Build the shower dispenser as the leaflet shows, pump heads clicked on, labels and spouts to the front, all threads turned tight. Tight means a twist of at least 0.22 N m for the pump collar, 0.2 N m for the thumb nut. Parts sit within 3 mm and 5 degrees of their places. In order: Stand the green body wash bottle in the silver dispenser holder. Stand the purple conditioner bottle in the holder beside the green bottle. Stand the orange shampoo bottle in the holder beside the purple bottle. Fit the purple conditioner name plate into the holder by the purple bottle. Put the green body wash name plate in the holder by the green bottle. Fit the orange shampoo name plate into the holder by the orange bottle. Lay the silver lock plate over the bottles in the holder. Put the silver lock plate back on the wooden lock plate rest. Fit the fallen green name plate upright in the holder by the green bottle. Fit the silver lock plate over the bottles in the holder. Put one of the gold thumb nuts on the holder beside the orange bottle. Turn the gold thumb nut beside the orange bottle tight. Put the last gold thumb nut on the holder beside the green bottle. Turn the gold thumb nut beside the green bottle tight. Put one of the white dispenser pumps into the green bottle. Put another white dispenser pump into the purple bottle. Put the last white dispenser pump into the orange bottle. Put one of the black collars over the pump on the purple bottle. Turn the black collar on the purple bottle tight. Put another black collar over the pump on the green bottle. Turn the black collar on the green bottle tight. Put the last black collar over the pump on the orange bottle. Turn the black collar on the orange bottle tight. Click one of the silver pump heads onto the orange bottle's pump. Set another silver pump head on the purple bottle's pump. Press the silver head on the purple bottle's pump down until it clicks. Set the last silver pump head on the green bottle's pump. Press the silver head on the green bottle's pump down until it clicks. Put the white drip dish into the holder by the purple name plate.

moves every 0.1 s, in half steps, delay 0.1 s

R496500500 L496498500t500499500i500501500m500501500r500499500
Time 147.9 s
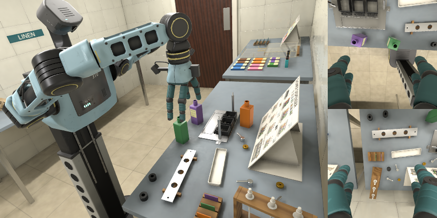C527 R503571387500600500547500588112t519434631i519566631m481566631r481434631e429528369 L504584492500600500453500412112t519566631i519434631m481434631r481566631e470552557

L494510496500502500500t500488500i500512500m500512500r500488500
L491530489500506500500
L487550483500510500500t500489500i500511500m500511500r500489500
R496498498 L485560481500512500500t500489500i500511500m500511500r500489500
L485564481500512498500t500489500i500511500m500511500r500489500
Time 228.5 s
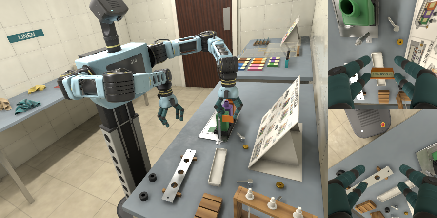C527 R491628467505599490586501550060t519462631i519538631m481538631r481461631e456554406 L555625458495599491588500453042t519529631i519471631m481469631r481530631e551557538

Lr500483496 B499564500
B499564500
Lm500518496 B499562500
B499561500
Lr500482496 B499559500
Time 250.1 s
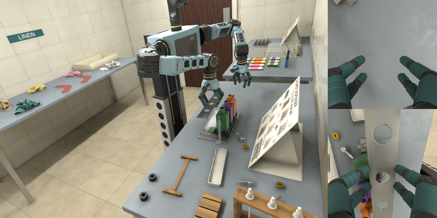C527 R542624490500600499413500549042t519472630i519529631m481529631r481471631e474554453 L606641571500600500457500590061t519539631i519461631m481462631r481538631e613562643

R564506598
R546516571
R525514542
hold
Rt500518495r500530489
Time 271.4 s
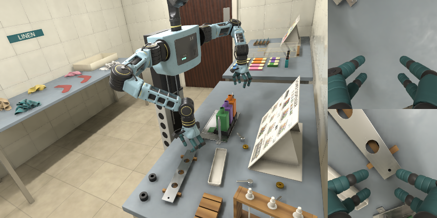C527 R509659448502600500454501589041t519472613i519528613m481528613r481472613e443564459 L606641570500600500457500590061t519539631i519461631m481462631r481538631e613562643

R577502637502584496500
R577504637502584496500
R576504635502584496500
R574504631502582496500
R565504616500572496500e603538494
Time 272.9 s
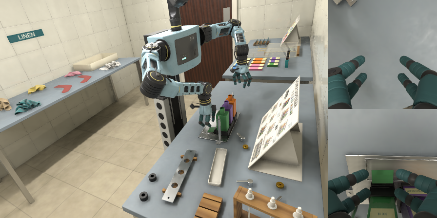C527 R535662493505600497547500588041t519472613i519528613m481528612r481472613e474575454 L606641571500600500457500590061t519539631i519461631m481462631r481538631e613562643

R500552500
R500536500500500500500
hold
hold
R498502502
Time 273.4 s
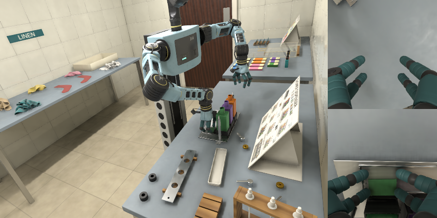C527 R535670493504600498547500588041t519472613i519528613m481528612r481472613e476580456 L606641571500600500457500590061t519539631i519461631m481462631r481538631e613562643

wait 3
R498502500
R498504500t500503497i500498497m500497497r500503497
hold
Ri500498497
Rt500503499i500497498m500499500r500503499
R500502500t500501500i500499500r500501500
Rt500502499i500497499m500496498r500504498
Rt500502499i500496499m500495498r500505498
hold
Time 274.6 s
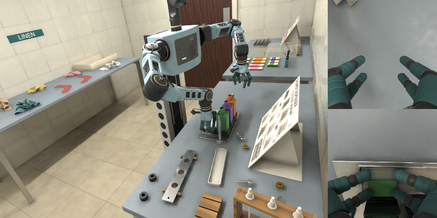C527 R535670493505600498547500588033t519476609i519525610m481526610r481474610e477580456 L606641571500600500457500590061t519539631i519461631m481462631r481538631e613562643

hold
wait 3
R498498500t500499500i500502500m500497498r500504498
R498492500m500496498
R500484500m500495498r500505498
R498476500
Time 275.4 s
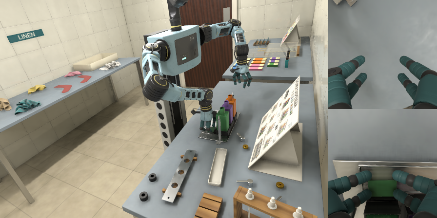C527 R535670493505600498547500588030t519477609i519523609m481526610r481474610e476580456 L606641571500600500457500590061t519539631i519461631m481462631r481538631e613562643

R498470500m500494497r500506497
R498470500e498480494
R498478500m500493497r500507497
Rr500508496
Rm500492496
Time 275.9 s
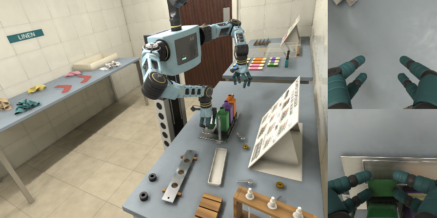C527 R535665493505600498547500588030t519477609i519523609m481526610r481474610e476577455 L606641571500600500457500590061t519539631i519461631m481462631r481538631e613562643

hold
Rm500491495r500509495
Rr500510495
Rm500490495
Rr500511494
Rm500489494
R496500500
Rm500488494r500512493
Rm500488493r500513493
Rm500487493
Rr500514492
Rm500486492
R492492497500496500500
R479482491502490502500m500485491r500515491
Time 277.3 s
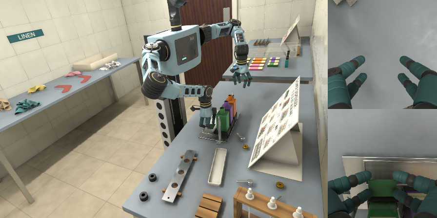C527 R535664493505600498547500588030t519477609i519523609m481526610r481474610e475577455 L606641571500600500457500590061t519539631i519461631m481462631r481538631e613562643

R455478479502476504500
R426486465503462508500m500484491r500516490
R403498454503450510500
R387510445503442512500m500483490r500517489
R381518442501438512500
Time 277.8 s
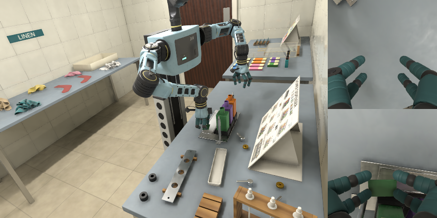C527 R525662488501600500531500595030t519477609i519523609m481526610r481474610e465573454 L606641571500600500457500590061t519539631i519461631m481462631r481538631e613562643

R379522442501436514500m500483489r500518489
R389522449499440514500m500482489
R407522456499448512500r500518488
R432516468499462508500m500481488r500519487
R459510481
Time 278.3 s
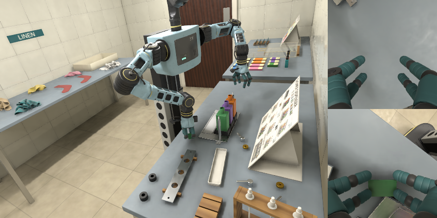C527 R503666476493600499489500599030t519477609i519523609m481526610r481474610e446568459 L606641571500600500457500590061t519539631i519461631m481462631r481538631e613562643

Rm500481487
Rm500480487r500520486
hold
Rm500479486r500521486
R500500502r500521485
R500510502m500479485
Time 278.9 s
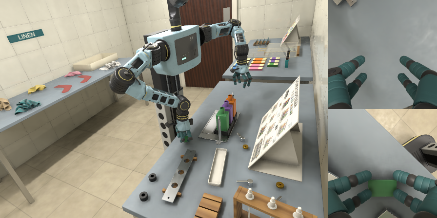C527 R498667474491600499480500598030t519477609i519523609m481526610r481474610e442568460 L606641571500600500457500590061t519539631i519461631m481462631r481538631e613562643

R500522502m500478485r500522484
R500528502m500478484
R500524500
R498516502m500477483r500523483
hold
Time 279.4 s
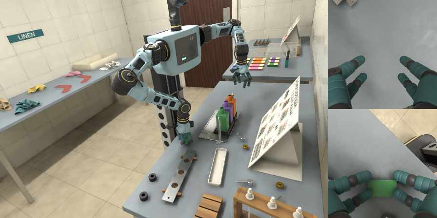C527 R498671474491600499480499598030t519477609i519523609m481526610r481474610e444569459 L606641570500600500457500590061t519539631i519461631m481462631r481538631e613562643

Rr500523482
R500500500m500476482r500524482
hold
Rm500476481r500524481
Rt500495503i500505503m500478486r500522486
Rt500495504i500505504m500478488r500522488
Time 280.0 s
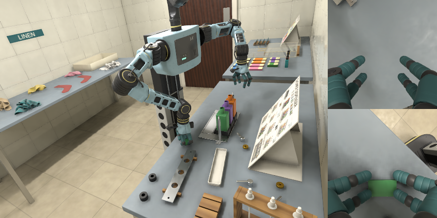C527 R498672474491600499480500598031t519477609i519523609m481526610r481474610e445570459 L606641571500600500457500590061t519539631i519461631m481462631r481538631e613562643

hold
Rm500478488r500522488
R498500502m500479488r500521488
Rm500479489r500521489
hold
Rm500480490r500520490
hold
Rm500481490
Rr500520490
R498490502m500482491
R498472502r500519491
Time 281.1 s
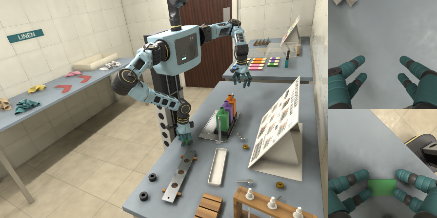C527 R498672474492600499480500598040t519472613i519528613m481525612r481474612e445570459 L606641571500600500457500590061t519539631i519461631m481462631r481538631e613562643

R510456503500500498500i500500499m500482490
R526450506500500494500m500482490r500518490
R546456509501500490500m500483490r500517490
R561468512503500486500
R557482512503500486500r500516490
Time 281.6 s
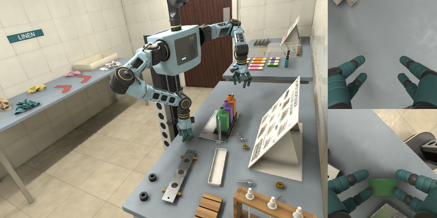C527 R501665475494600499480500598040t519472613i519528612m481526612r481475612e443568460 L606641571500600500457500590061t519539631i519461631m481462631r481538631e613562643

R538492508m500484491
Rr500515491
hold
R500498502m500485491r500514491
hold
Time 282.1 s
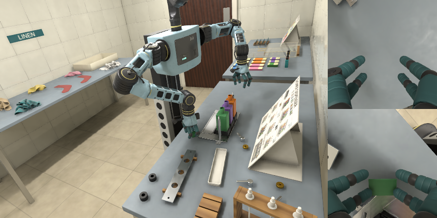C527 R509662476500600500480500598040t519472613i519528612m481526612r481475612e446568459 L606641571500600500457500590061t519539631i519461631m481462631r481538631e613562643

R496500500r500513491
R480510497500500504500m500486491r500513492
R460520493499500510500
R444532490497500514500m500487492r500513493
R441538490497500514500
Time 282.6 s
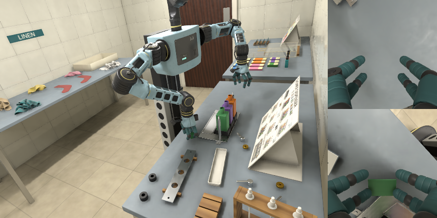C527 R505664475497600500480499598040t519472613i519528612m481526612r481474612e445568459 L606641571500600500457500590061t519539631i519461631m481462631r481538631e613562643

R454538493m500488493r500512493
R472534496500500506500t500497502i500503503m500491497r500510497
R488524497m500492498r500509498
R496512500m500493499r500508499
Rm500493499r500507499
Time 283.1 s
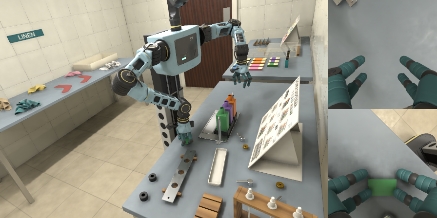C527 R498671474491600499480499598045t519470614i519530614m481526612r481474613e444570460 L606641571500600500457500590061t519539631i519461631m481462631r481538631e613562643

Rt500497502i500503502m500496501r500503501
R498496502m500498502r500502502
R498494502m500500502r500500502
Rm500501502r500499502
Rm500503502r500497502
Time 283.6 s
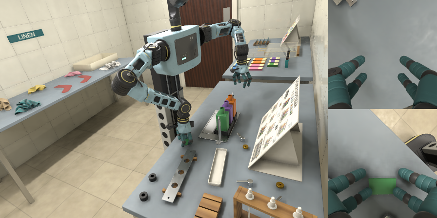C527 R498671474491600499480499598050t519467616i519533616m481526615r481474615e444570460 L606641571500600500457500590061t519539631i519461631m481462631r481538631e613562643

Rm500506501r500494501
Rm500507500r500493500
Rm500505500r500494500
Rm500503500
hold
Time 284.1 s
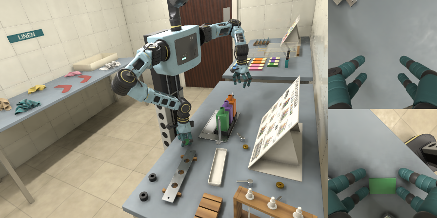C527 R498671474491600499480499598050t519467616i519533617m481533616r481467616e444570460 L606641571500600500457500590061t519539631i519461631m481462631r481538631e613562643

hold
R500480502
R504464502t500505496i500495496m500495496r500505496
R520458505500500496500t500506498i500490497m500490497r500510497
R536464508501500492500t500504497i500496497m500496497r500504497
R553478511501500488500t500508496i500488495m500488495r500512495e525496488
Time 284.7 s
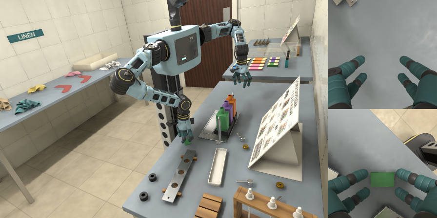C527 R500666474492600499480499598040t519471614i519527614m481527614r481472614e442568460 L606641571500600500457500590061t519539631i519461631m481462631r481538631e613562643

R559492514501500486500t500499500i500502500m500502500r500499500e537502484
R545498511503500488500t500505497i500492495m500492495r500508495
R526500508t500497501i500505501m500505501r500495501
hold
hold
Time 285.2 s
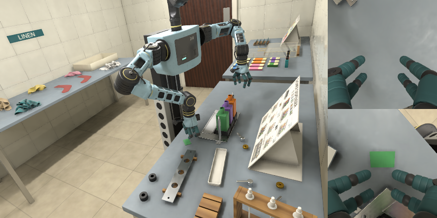C527 R509664476499600500480500598033t519474612i519523611m481523611r481477611e447568458 L606641571500600500457500590061t519539631i519461631m481462631r481538631e613562643

hold
Rt500499500
R498510500i500501500m500501500r500499500
R498528500
R498542500
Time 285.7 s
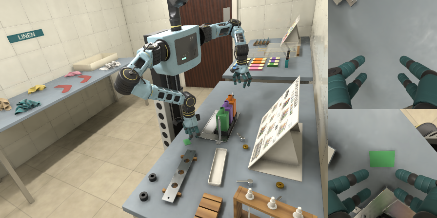C527 R509665476500600501480499598040t519472613i519528613m481528613r481472613e447569458 L606641571500600500457500590061t519539631i519461631m481462631r481538631e613562643

R498546500
R498536502
R498522502
hold
hold
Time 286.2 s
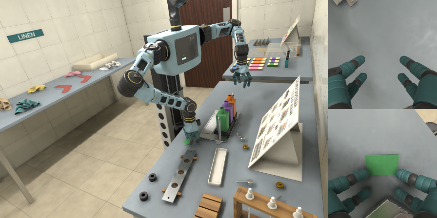C527 R509672476500600501480499598040t519472613i519528613m481528613r481472613e451572457 L606641571500600500457500590061t519539631i519461631m481462631r481538631e613562643

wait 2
R498504500t500503497i500498497m500498497r500503497
hold
Ri500497498m500497498
Ri500499500m500499500r500500499
Rt500502499i500497498m500497499r500502499
Rt500503499i500495498m500496499r500504499
hold
